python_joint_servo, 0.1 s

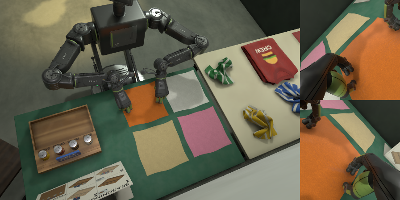R joints 91 44 -98 126 51 -73 77, 440 -105 14, -1 0 -100, 98 21 -1, 26, tips 15 28 123, 23 70 124, 6 68 123, -10 40 63, -21 39 57. L joints 82 43 -87 125 48 -79 73, 447 97 14, 1 0 -100, -98 21 -1, 21, tips 16 -34 121, 23 -71 125, 6 -68 123, -10 -41 64, -21 -39 57. Torso joints 280. Base. Camera 946 -297 1216, -37 26 -89, 37 92 11
right.servo_j([1.596, 0.772, -1.705, 2.197, 0.893, -1.275, 1.339])
right.gripper.move(0.026)
right.move_thumb(0.015, 0.028, 0.123)
right.move_index(0.023, 0.070, 0.124)
right.move_middle(0.006, 0.068, 0.123)
right.move_ring(-0.010, 0.040, 0.063)
right.move_little(-0.021, 0.039, 0.057)
left.servo_j([1.433, 0.747, -1.525, 2.177, 0.837, -1.376, 1.275])
left.gripper.move(0.021)
left.move_thumb(0.016, -0.034, 0.121)
left.move_index(0.023, -0.071, 0.125)
left.move_middle(0.006, -0.068, 0.123)
left.move_ring(-0.010, -0.041, 0.064)
left.move_little(-0.021, -0.039, 0.057)
torso.move(0.280)
base.move(0.000, 0.000, 0.000)

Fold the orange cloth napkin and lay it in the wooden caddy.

right.servo_j([1.593, 0.772, -1.708, 2.199, 0.884, -1.275, 1.343])
right.gripper.move(0.001)
right.move_thumb(0.017, 0.045, 0.117)
right.move_index(0.023, 0.061, 0.122)
right.move_middle(0.006, 0.060, 0.121)
right.move_ring(-0.010, 0.040, 0.060)
right.move_little(-0.020, 0.040, 0.054)
left.servo_j([1.427, 0.749, -1.530, 2.181, 0.831, -1.376, 1.278])
left.move_thumb(0.015, -0.023, 0.124)
left.move_index(0.024, -0.071, 0.126)
left.move_middle(0.007, -0.071, 0.125)
left.move_ring(-0.010, -0.041, 0.066)
left.move_little(-0.021, -0.039, 0.059)
